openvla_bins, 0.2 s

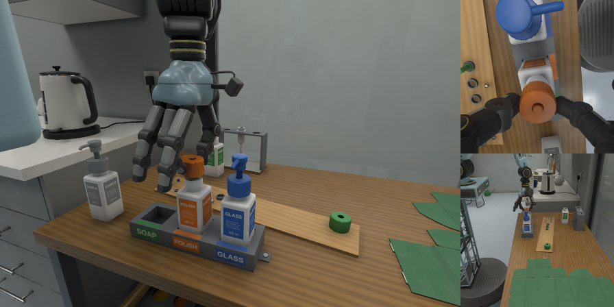R -73 10 441, -2 94 33, -55 26 -79, 35, tips 0 -30 176, 30 95 176, 0 28 178, -30 96 176. Base. Camera 339, 0 -95 -32

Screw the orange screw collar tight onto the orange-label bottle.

130 131 126 144 126 133 33 128 128 128 128 128 128 128 128 128 128 128 128 128 128 128
